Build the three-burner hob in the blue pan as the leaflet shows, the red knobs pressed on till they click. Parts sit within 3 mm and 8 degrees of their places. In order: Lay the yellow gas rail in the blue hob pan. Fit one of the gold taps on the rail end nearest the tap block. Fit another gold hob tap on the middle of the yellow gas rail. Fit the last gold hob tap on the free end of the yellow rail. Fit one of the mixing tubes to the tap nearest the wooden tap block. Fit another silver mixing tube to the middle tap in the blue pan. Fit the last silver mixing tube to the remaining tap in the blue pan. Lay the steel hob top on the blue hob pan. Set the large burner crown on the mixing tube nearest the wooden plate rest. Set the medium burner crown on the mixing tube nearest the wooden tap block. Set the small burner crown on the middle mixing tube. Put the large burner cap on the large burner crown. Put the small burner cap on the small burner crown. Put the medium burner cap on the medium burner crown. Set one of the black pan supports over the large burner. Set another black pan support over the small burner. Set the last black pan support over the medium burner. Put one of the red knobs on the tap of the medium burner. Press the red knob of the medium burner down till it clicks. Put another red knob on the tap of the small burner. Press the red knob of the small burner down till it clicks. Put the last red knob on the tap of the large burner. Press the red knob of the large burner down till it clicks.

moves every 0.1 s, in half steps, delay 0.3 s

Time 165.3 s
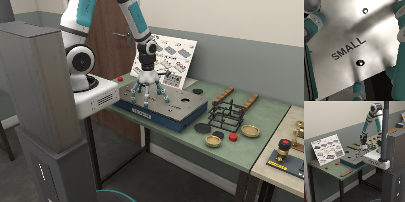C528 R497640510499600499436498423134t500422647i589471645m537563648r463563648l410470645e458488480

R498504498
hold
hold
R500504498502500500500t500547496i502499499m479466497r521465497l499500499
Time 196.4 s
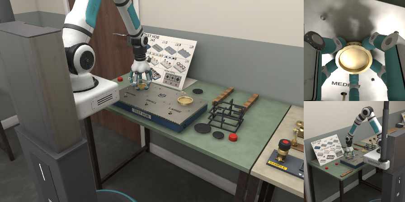C528 R487642553500600500514500401053t500465646i532489646m520527646r479528645l466489647e457496502

Rt500504498i494501498m497495498r503495498l507501498
Rt500499500i501500500m500501500r500501500l499500500
hold
Rm500501500r499500500
Rt500499500i501500500m501500500r499500500l500499500
Rt500497500i503499500m502502500r498502500l498499500
Rt500493500i507498500m505506500r496505500l494498500
Rt500495500r497505500
Rr499503501
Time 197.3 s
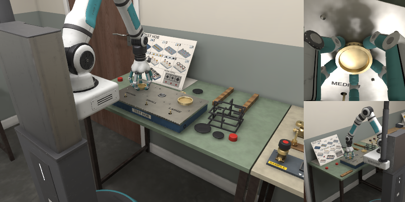C528 R487642553500600500514500401059t500462646i535489646m521530647r477530646l464488647e457496502

Rm501501500l499500500
hold
hold
R500474498
R506452498t500501501i499500501m499498500r501499500l502501500
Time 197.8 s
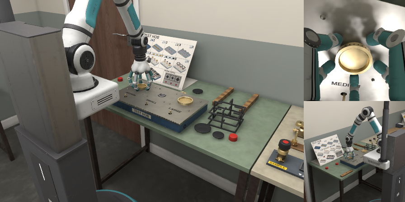C528 R487642553500600500514500401071t500457646i541487646m526535647r475535647l459486647e457496502

R526454499500494500500t500502500i498501500m498497499r502497499l504501499
R550472498500490500500t500507498i490503498m493491497r507491497l512504497
R574490500500484500500t500502500i498501500m499499500r501499500l502501500
R592502501500480500500t500499501i501500501m501502501r498503501l497499501
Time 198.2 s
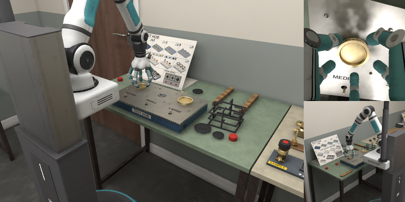C528 R488636553500600500515500401069t500457647i541487647m525534647r475534647l460487647e456494499

R600506501500480500500t500497501i504499501
R600508499500480500500
R598508499500478500500m501501500
R598506499500478498500
